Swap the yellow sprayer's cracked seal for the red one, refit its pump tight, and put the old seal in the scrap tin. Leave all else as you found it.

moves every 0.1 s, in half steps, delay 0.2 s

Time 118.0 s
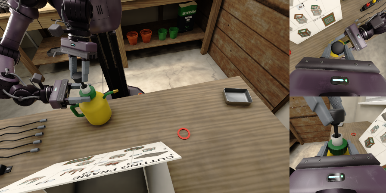C550 R441607349597518516516500401059e333593403 L438586347479586454409500542040e524516395

L508416496e499450532
R500506504500500502521 L520440487498496500500e503464526
L537488471500490500500e510494510
R502498500 L553524453502486500500e516516498
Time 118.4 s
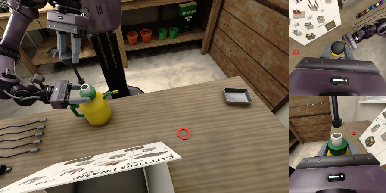C550 R441608349597519516516500401059e333593403 L439566346478585453409500542040e524506401

L570546440502482500500e522530495
L578558434500480500500e524536493
L580562434498480500500e520538491
L569558442498482500500
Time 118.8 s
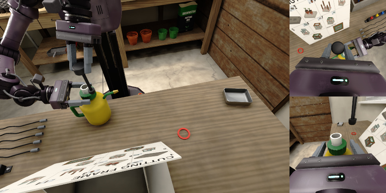C550 R441608349597519516516500401080e333593402 L451572334484586452405500531040e527507403

L555552455498484500500
R490494502 L537550471498490500500
R474490497 L522552485498494500500
R454484495 L510556496
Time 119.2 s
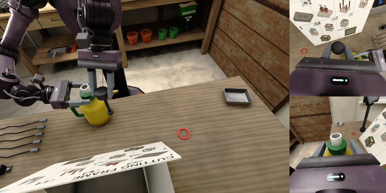C550 R441608349597519516516500401080e333593403 L465585322490586449402500519040e531515401

R436478492 L502556500
R430486490498500510500 L500556502
R430502490495500526500 L500556504
R440518493493498540468 L502556504e494522488
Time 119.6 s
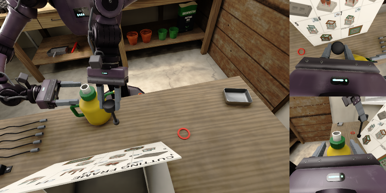C550 R430605347597520515516500401080e328589404 L467598320491585449401500517040e532521399

R450530493493498550500 L502556504
R460530495493500548500e487448472 L502556502
R470522497493500536500e489452478 L502556502
R480512499495500522500e494468484 L502550504
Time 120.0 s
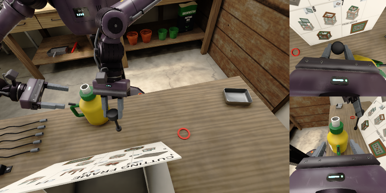C550 R417609345586549514516500401074e322578402 L467611320491585449401500517040e532526396

R492504502498500510500e502492490 L500542504
Re504502494 L500532504
L500520502
L502512502
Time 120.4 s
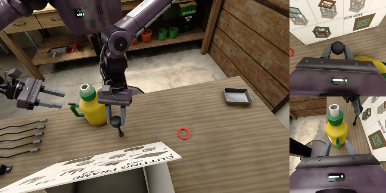C550 R413612344578561513516500401048e320571399 L467622320491585449401500517040e531532395

hold
hold
R502500502
hold
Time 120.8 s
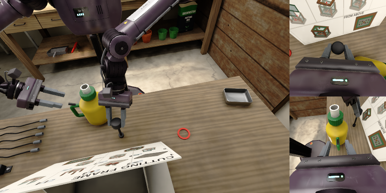C550 R413612344578561513516500401048e320571399 L467624320491585448401500517040e531534394

hold
L502498502
hold
hold
hold
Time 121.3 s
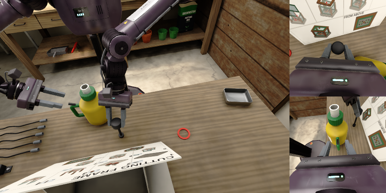C550 R413612344578561513516500401048e320571399 L467624320491585449401500517040e531534394

L502498502498500500522
hold
hold
hold
hold
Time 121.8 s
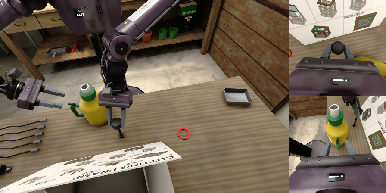C550 R413612344578561513516500401048e320571399 L467624320491585448401500517040e531534394

hold
hold
R506516504 L502484504502500500500
R512536504 L502462504
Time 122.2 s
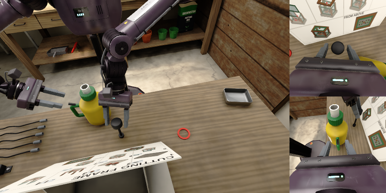C550 R413612344578561513516500401048e320571399 L467624320491585448401500517062e531534394

R516554506500502500500 L502436502
R518566506 L502418502
R518568506500502500500 L498410506500504498500
R518568506 L496412508502510494500
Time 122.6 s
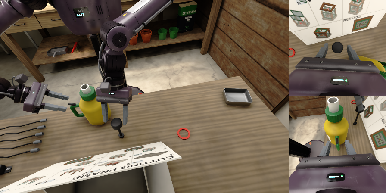C550 R415620344578561513516500401048e321574399 L467616320491586449401500517062e531530395

R518558506498502502500 L488430516506528482500e480452503
R516546506 L477454523509548472518e466452497
R514530504500502500500 L471474531511562466500
R516518504500502500460 L465486537513572462500
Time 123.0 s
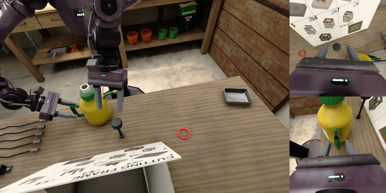C550 R419634346578561512515500401048e324579399 L465598322491587452404506528062e530520398

R512508504500500500460 L465494539513578462500
R506502504500500500460 L465494539515582466500
R502498502500500500460 L465494539515582470500
R500498502500500500472 L463492539515584472500
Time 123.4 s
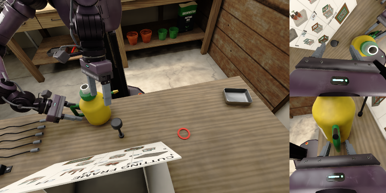C550 R422639346578561511514500401042e326582399 L458594329494593464436524573080e521512396

L465492539517584476500e444470497
L465494539517584478500
L465494537516586482500
L465492537518586486500
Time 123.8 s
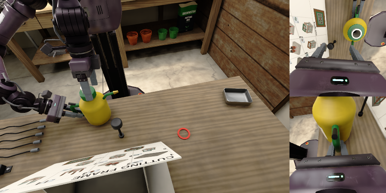C550 R422640346578561512514500401016e326582399 L450593337496598479499521598080e510505396

L467496535518578490500
L471502533516570494500
L481510524510550496500
L492518514506528498500
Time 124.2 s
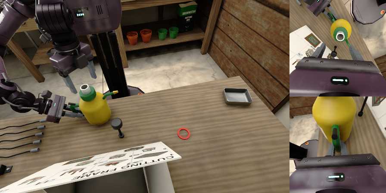C550 R422640346578561512514500401016e326582399 L442592345499600494559505580080e499500396

L496516508502514500500
hold
R502498502 L502500504500500500500
hold
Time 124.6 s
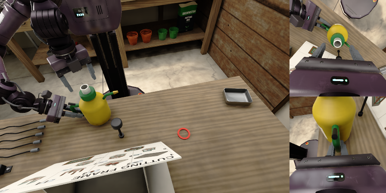C550 R422640346578561512514500401016e326582399 L438595348500600500579500562080e495500395

hold
L502510502500504500500
L502526502500510500500
L502538504500514500500
L500544504500516502500
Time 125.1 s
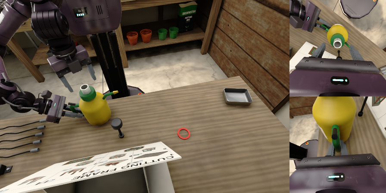C550 R422640346578561512514500401016e326582399 L438596348500600500579500561080e494501395

L500542504500516502500
L502538504500514500500
L502530504498508500500
L500520502498504500500
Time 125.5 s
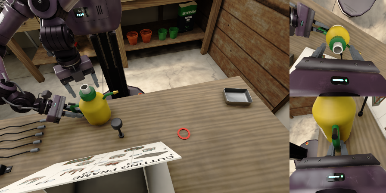C550 R422640346578561512514501401016e326582399 L438605348500600500586500551080e494505393

L502510502
L502502502
hold
L502498504500500500460
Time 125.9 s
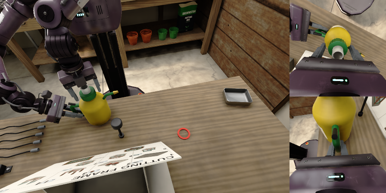C550 R422640346578561512514501401016e326582399 L438611349500600500588500547080e493507391

L502498502500500500460
L502498502500500500460
hold
L502498502500500500460
L502498502500500500490
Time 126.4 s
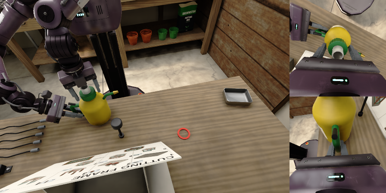C550 R422640346578561512514501401016e326582399 L438611349500600500588500547068e493507391

L502498502500484500490
L502498504500442500490
L502498502500408500500
L502498502500396500500
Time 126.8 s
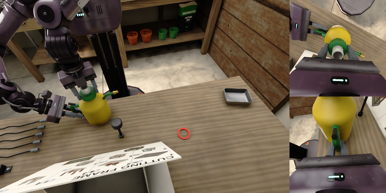C550 R422640346578561512514501401016e326582399 L438611349500600500586500551058e493507391

L502498502500396500500
L502498504500396500500
L502498504500396500500
L502498504500396500500
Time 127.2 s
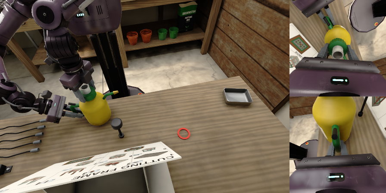C550 R422640346578561512514501401016e326582399 L438610348500600500528500596058e497513388

L502498502500396500500e498510496
L502498502500396500500e494498500
L502498504500396500500e494498500
L502498504502396500500e494498500
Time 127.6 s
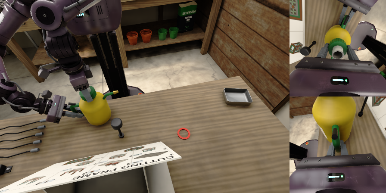C550 R422640346578561512514501401016e326582399 L438610348500600500451500587058e499518387

L502498504502396500500e494502498
L502498504502394500500e494500500
L502498504502396500500
L502498504502396500500e496504498
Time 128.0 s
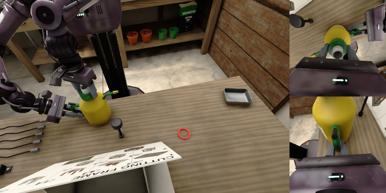C550 R422640346578561512515501401016e326582399 L438610348500600500403500525058e499517387

L502498504502394500500e494500498
L502498504502396500500e494498500
L500496504502396500500e494498500
L500496504502396500500e496504498
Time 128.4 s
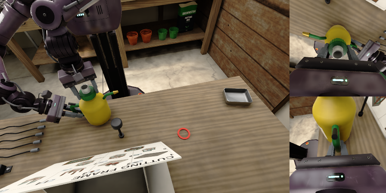C550 R422640346578561512515501401016e326582399 L438610348500600500415500448058e499517387

L500498504502396500500e494500500
L502498504502396500500
L502496504500396500500e498504498
L502496502500394500500e496498500
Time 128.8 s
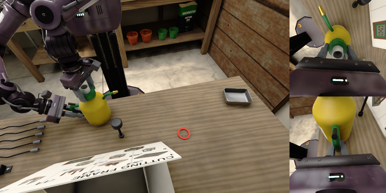C550 R421640346578561512515501401016e326582399 L438610348500600500478500403058e498517387

L502496504502394500500e494498500
L500496504502396502500e494498500
L500496504500396502500e498500500
L500496504500396500500
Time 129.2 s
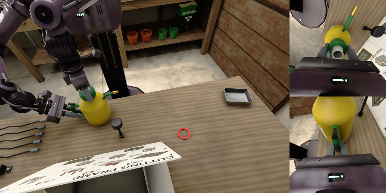C550 R422640346578561512514501401016e326582399 L438610349500600500555500416058e499517387

L502496502500412500500
L502498502500452502500
hold
hold
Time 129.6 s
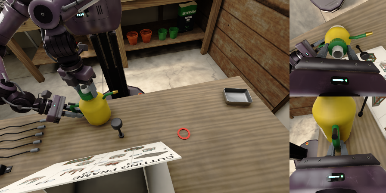C550 R422639346578561512514500401016e326582399 L438610349501600500597499476058e499519386

hold
hold
L502498502500500500513
hold
hold
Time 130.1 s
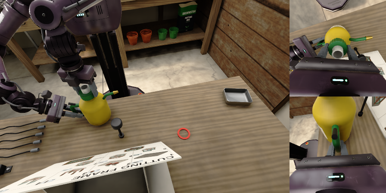C550 R422640346578561511514500401016e326582399 L438610349500600500598500482058e500520386

hold
L502498504500504502500
L502498504500540502500
L502498502500586500500e484478506
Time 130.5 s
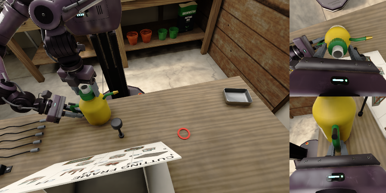C550 R422640346578561512514501401016e326582399 L438610349500600500598500482071e500520386

L500498502500608500500
L500498502500614500500e482470510
L502500502500614500500
L502498504498614500500e480470513
